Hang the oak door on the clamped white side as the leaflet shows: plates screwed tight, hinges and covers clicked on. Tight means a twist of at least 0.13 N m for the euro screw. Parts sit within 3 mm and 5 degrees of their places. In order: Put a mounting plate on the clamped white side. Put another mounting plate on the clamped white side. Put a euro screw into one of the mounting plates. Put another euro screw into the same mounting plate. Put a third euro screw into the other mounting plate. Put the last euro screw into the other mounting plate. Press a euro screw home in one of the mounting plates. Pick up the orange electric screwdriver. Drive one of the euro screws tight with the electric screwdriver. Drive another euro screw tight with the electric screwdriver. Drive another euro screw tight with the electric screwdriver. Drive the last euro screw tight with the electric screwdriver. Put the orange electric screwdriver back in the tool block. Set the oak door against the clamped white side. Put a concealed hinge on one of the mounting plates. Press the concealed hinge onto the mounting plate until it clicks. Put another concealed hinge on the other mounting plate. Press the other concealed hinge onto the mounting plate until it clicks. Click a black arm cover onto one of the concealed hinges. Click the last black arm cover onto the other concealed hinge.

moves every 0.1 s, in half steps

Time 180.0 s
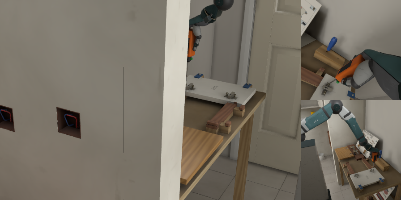C524 R540653722491600499421493561035t515518624i523568625m507569625e610529681

R503500503500502500500
R504504505499504503500
R503506503
R500508500
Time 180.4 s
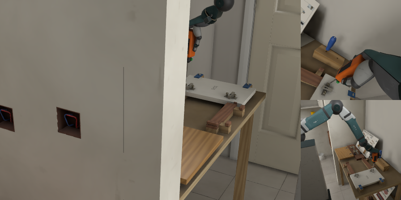C524 R540654723490600499422493562035t515518624i523568625m507569625e610530682

R500508500
R502508499
R502506499
R502508499
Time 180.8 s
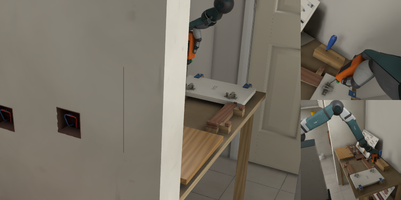C524 R540656723490600499422493562035t515518624i523568625m507569625e610532682

R502512499
R502516499
R499518498
R501518497
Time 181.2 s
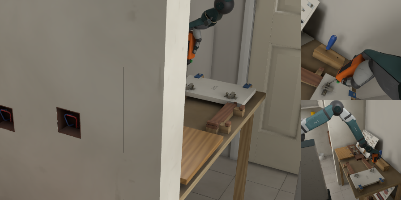C524 R540656723490599499422492562035t515518624i523568625m507569625e609532682

R501520497
hold
R501520496
R501520496
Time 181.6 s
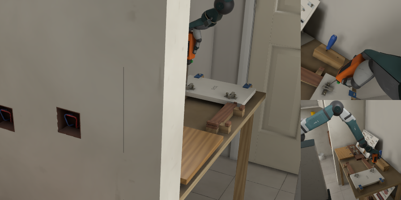C524 R540657723490599499422493562035t515518624i523568625m507569625e609533682

R502520499
R503520501
R504520499
R503520497
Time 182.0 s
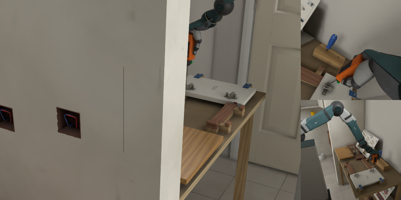C524 R540658723490599499422492562035t515518624i523568625m507569625e609533683

R501518497
hold
R501518497
R501520497
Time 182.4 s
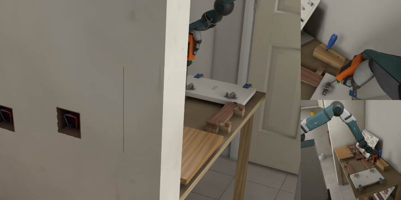C524 R540658723490599499422492562035t515518624i523568625m507569625e609533683

hold
hold
R501520497
hold
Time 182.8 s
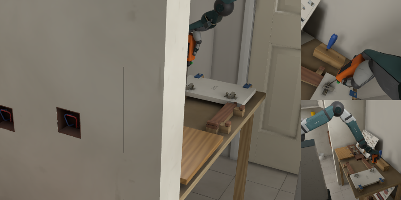C524 R540659723490599499422492562035t515518624i523568625m507569625e609534683

R501518497
hold
R502518499
hold
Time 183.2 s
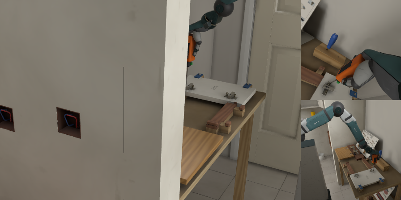C524 R540659723490599499422492562035t515518624i523568625m507569625e609534683

R501516497
hold
hold
hold
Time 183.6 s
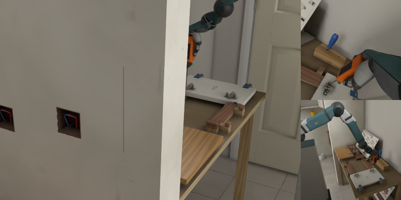C524 R540659722489599499422492562035t509519624i524567625m508570626e608534683

R504514505t512541485i497481493m498477490
hold
Rt515541486
R508514506
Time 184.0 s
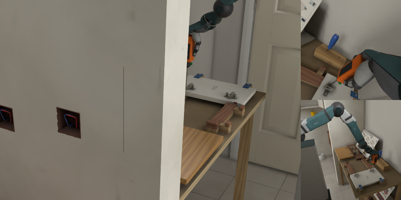C524 R539659722489599500421492561035t508519623i524567625m509570625e608535682

Rt516541485
hold
hold
Rt519541485i497481493m496476489
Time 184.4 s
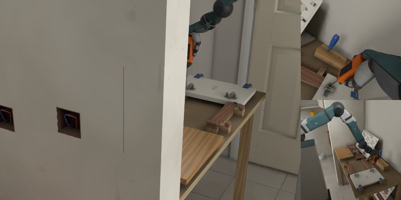C524 R539659721489599500421492561035t507519623i524567625m509571625e608535682

R511514509497504499500
hold
R511514509t521542484i497480493
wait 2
R512502511t522542484
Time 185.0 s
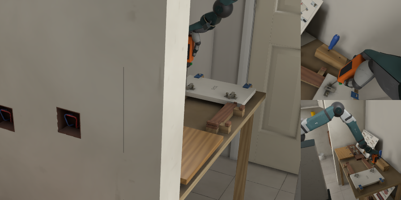C524 R539659721489599500421492561035t508519623i524567625m507571625e608535682

R510492511
R510488511499502498500t523542484
R507486508501500497500
R503486501505492496500
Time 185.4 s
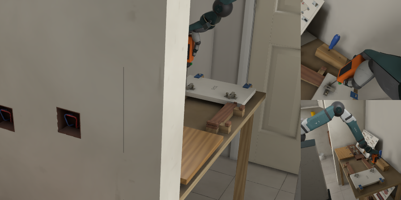C524 R539659721491600500420493559035t509519624i524567625m507571625e608534682

R498484494508486493500
R495484491510482492500
R494482489510482492500
R495482491509486495500
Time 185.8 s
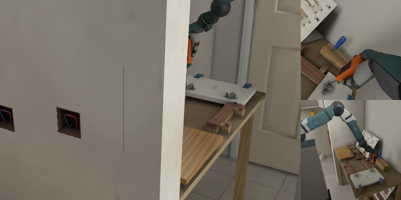C524 R538659719496600506413493548036t514518624i524568626m506570625e607533680

R498482492508490498500t504542485m499479492
R499480496504494499500
hold
R505490503
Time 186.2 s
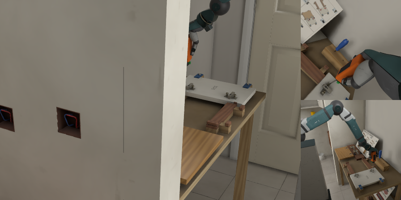C524 R537657717497599511409493541035t515518624i523568626m506569625e607532679

R504500505
hold
hold
R515476501495508504500
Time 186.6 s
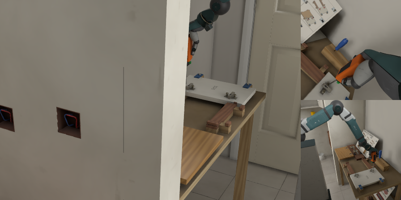C524 R537657718497599511409493542035t515518624i523568626m506569625e607532679

R529460505489518506500
R538468507486524509500
R542488507486526509500
R533500506488522508500
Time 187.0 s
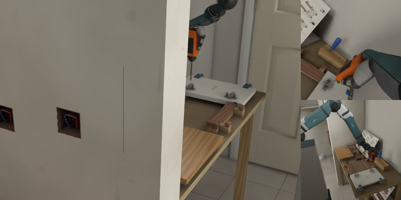C524 R544652719493600503418493556035t515518624i523568626m506569625e612526679

R522502503491514505500
R513506502496508501500
R509508501498504501500
hold
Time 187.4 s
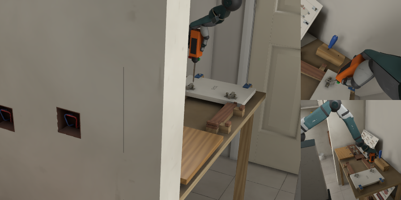C524 R547653719490600499422493562035t515518624i523568626m506569625e613526681

hold
hold
hold
hold
R501500502499502503500
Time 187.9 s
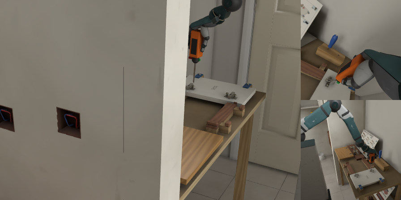C524 R547653719490600499422493563035t515518624i523568626m506569625e613526681

R503504501499504503500
R502506499
R500506500498502501500
R500506500
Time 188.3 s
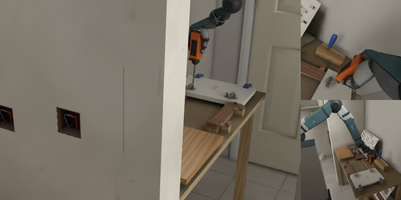C524 R547655719489599498424493564035t515518624i523568626m506569625e612527681

R500508500
R500508500t505542485m499480491
R502508499
R502508499
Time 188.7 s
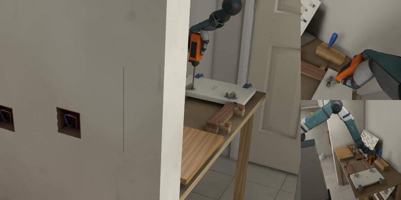C524 R547657719489599498424493564035t515518624i523568626m506569625e611529682

R502510499
R502514499
hold
R499514498
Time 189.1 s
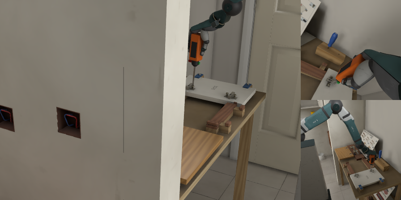C524 R548657719489599498424493564035t515518624i523568625m506568625e611529682

R499516498
hold
R502516499
R502516499
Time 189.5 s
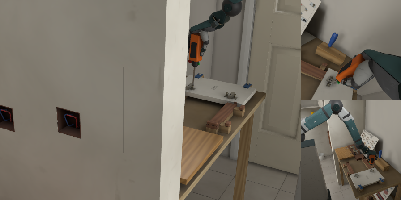C524 R547658719489599498424493564035t515518624i523568625m506568625e611530682

R502516499
R501516497
R501516497
R502516499
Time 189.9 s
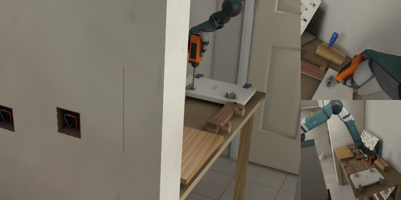C524 R547658719489599498424493564035t515518624i523568625m506568625e611530682

R502516499
hold
R501516497
hold
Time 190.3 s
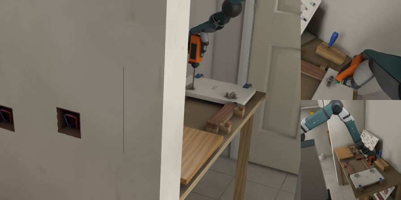C524 R547659719489599498424493564035t515518624i523568625m506568625e611530682

R502516499
hold
hold
R501514497
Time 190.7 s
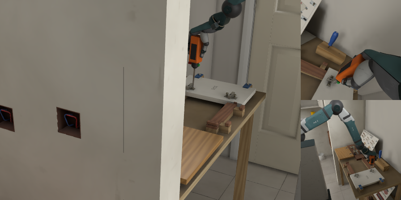C524 R547659719489599498424493564035t515518624i523568625m506568625e610531682

R502514499t506542485
R502514499
hold
hold
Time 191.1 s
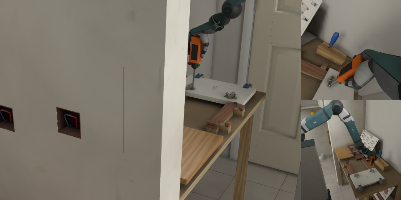C524 R547659719489599498424492564035t508519624i524567625m508571625e610531682

Rt515541485i497481493m498476490
R506514506
hold
Rt516541485
hold
Rt517541485i497480493
hold
Rt518542484
hold
R506512504
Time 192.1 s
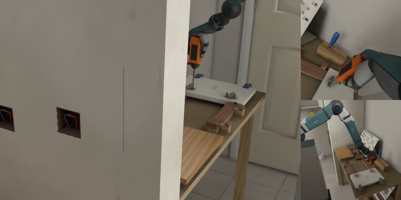C524 R547659719489599498423492563035t510519624i525567625m509571625e610531682

R506502504t519542484
R506492504
R505488503500500500500
R503486501502498499500t520542483m496475489
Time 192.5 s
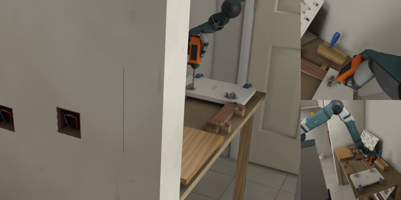C524 R547659718490599499422493562035t511519624i525567625m509571626e610530682

R498486494505492496500
R492484490508484493500
R492484488510482492500t520543483m499477490
R492484488511482494500
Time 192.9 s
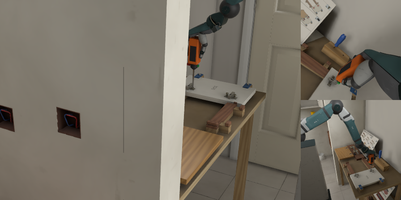C524 R545659716494600504415493553036t514518624i524567625m505569626e609530680

R492482490509484495500t505542485m501479491
R495482491507488496500
R497480497
hold
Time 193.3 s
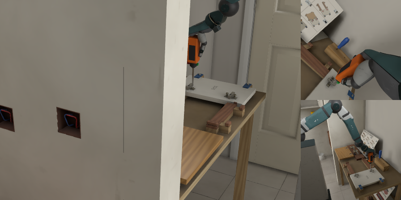C524 R544657713496599510410492544035t515517624i524567625m507568625e609529678

R501498504
hold
hold
hold
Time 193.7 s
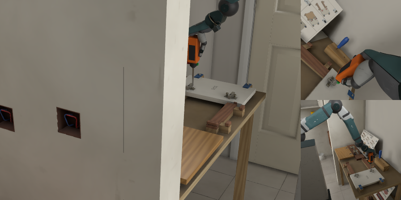C524 R544657714497600509411493544035t515517624i524567625m507568625e609529678

hold
R502498499
Rt505542485
hold
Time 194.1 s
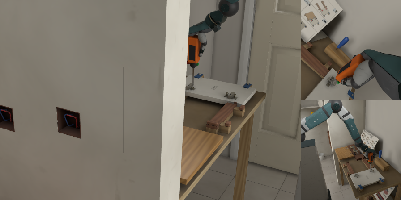C524 R544657714496600509411493544035t515517624i524567625m507568625e609529678

hold
R519476494498504501500
R540458487496508501500
R563466480495512504500
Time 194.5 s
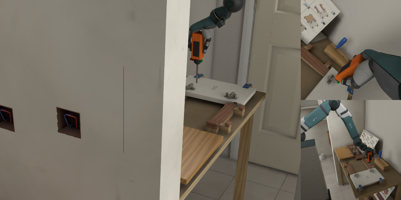C524 R548653713496600508412493547035t516517624i524567625m507568625e612524677

R580488474493514504500
R584500473491516505500
R581502471491518505500
R584500473491518505500
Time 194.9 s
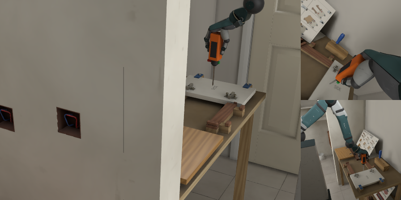C524 R567652706492600502419492558035t516517624i524567625m507568625e617518677

R582500473491518505500
R565500479492514502500
R544502488494510502500
R527506493496506501500t505543484i497480493m498480491
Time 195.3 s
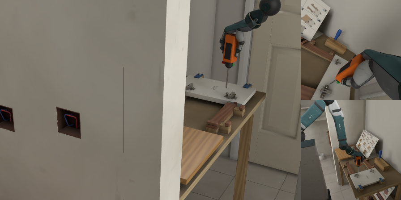C524 R579652702489599499426493566035t516517624i524567625m507568625e621515678

R515510495498504501500
hold
hold
hold
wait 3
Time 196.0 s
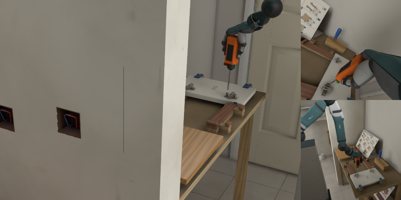C524 R581653702489599498426493567035t516517624i524568625m507568625e620516679

hold
R498498501
hold
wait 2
R501502497
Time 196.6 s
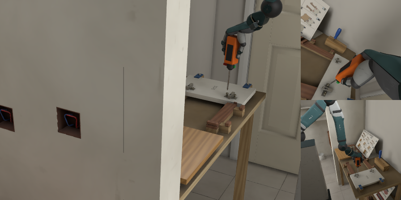C524 R580653702489599498426493567035t516517624i524568625m507568625e620516679

R499504498
R500506500
R500508500
R502508499
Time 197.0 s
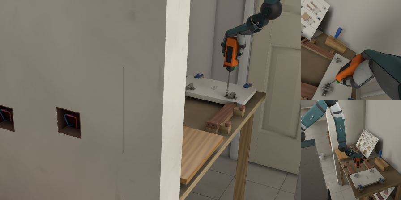C524 R580655702489599498426493567035t516517624i524568625m507568625e619518679

R500506500
R500508500
R499508498
R501510497
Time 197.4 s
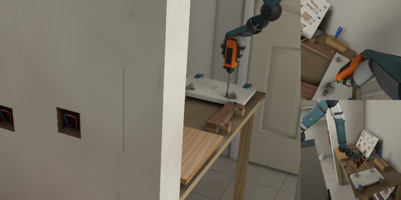C524 R580657702489599498426493567035t516517624i524568625m507568625e618519680

R502514499
R500516500
hold
R499516498t503542485
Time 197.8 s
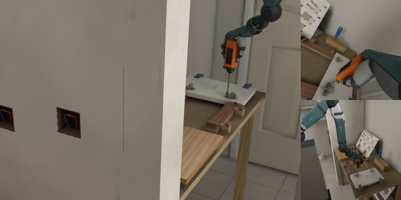C524 R580657702489599498426493567035t516518624i524568625m507568625e618520680

R500518500
hold
R502518499
hold
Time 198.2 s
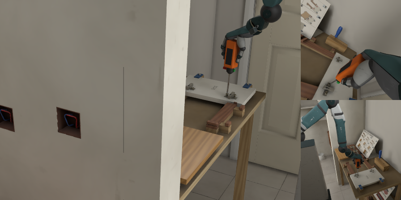C524 R580658702489599498426493567035t516518624i524568625m507568625e617520681

R502516499
R500516500
R500516500
R502516499
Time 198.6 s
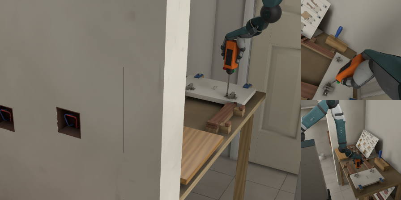C524 R580658702489599498426493567035t516518624i524568625m507568625e617521681

R502516499
R502516499
hold
R502516499
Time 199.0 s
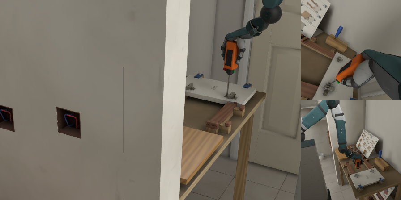C524 R580659702489599498426493567035t516518624i524568625m507568625e617521681

hold
R502516499
hold
hold
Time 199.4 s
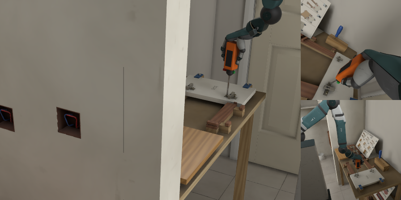C524 R580659702489599498426493567035t516518624i524568625m507568625e616522681

R500514500
hold
hold
Rt515540486m497476490
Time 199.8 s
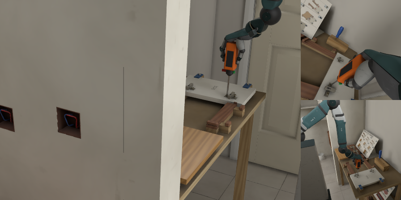C524 R579660701488599498426492566035t507519623i524567625m508571626e616522681

R508514506
Rt516541486
R509514508t511541486m499477491
hold
hold
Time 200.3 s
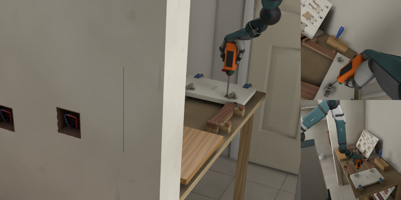C524 R579660701488599499425492566035t507519623i524567625m508571626e616522681

hold
hold
hold
R508502506
R508492506
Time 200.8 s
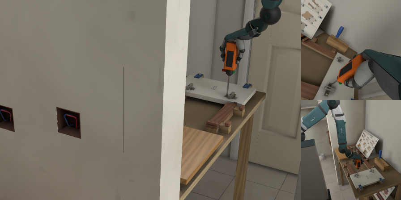C524 R579659701489599498426493566035t507519623i524567625m508571626e616522681

R506488504
R503488503503496497500
R499486496506488494500
R494486489510482492500
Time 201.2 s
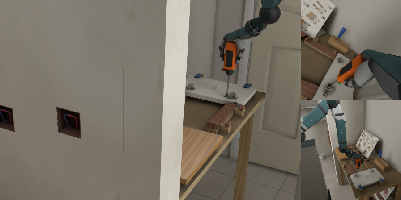C524 R579658700491600501422492562035t509519624i524567625m508571626e616521680

R493488485511478490500
R491494484512478492500
R489496487510480492500
R492496488506484494500
